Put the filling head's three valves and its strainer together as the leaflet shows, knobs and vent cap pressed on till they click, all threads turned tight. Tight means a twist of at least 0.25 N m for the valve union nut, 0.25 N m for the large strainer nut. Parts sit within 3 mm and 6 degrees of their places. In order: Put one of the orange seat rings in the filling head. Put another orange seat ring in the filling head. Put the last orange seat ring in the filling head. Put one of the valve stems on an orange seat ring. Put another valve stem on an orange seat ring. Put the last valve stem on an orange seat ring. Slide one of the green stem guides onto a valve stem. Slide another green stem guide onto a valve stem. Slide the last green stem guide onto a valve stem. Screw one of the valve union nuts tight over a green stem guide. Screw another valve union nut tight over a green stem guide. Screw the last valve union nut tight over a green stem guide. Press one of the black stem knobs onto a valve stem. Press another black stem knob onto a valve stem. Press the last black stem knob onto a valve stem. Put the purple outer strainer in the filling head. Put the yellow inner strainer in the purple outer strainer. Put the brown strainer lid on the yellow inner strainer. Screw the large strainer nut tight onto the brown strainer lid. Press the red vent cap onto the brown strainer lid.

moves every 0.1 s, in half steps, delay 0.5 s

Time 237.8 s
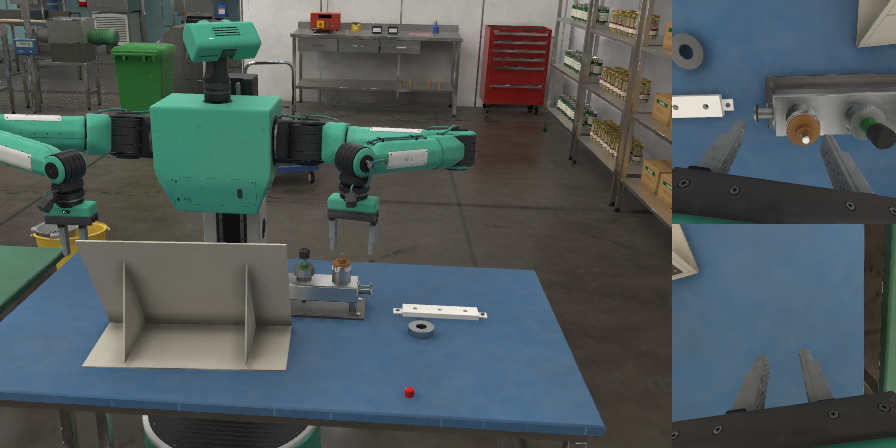C520 R347671647500600500400500508033e268607696 L516661635500600500402500519080e581614700

L560564463497396500500
L560566463499400498500
L557564463500406500500
L554558465500414500500e496502478
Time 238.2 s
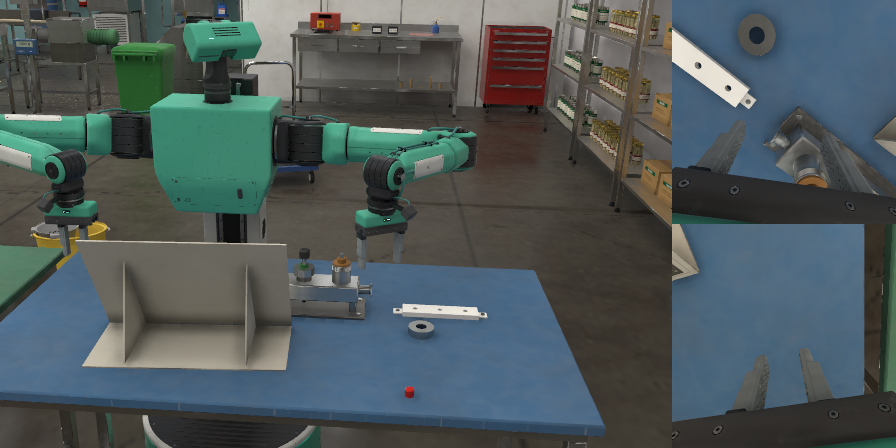C520 R347671647500600500400500508033e268607696 L531668626499600501415500447080e582615704

L546548471497428500500e497500480
L530534479497446500500e496500482
L517520489499466498500
hold
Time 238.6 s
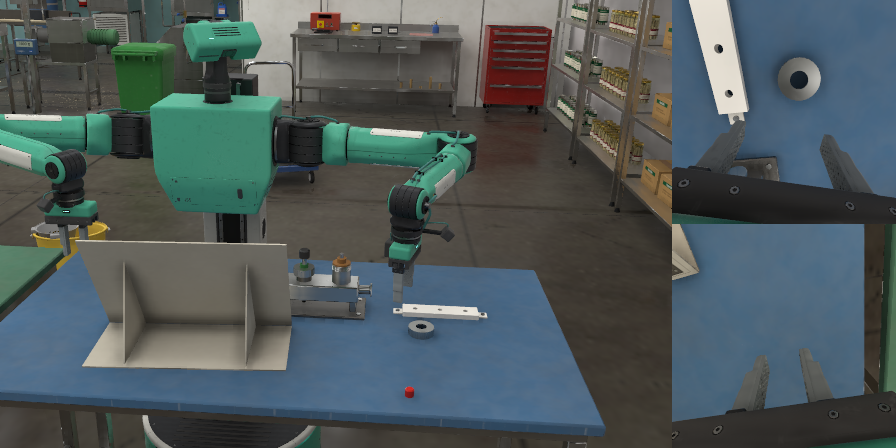C520 R347671647500600500400500508033e268607696 L545682617500600501474501403080e582617703

hold
L498498501498500501500
hold
L500498503
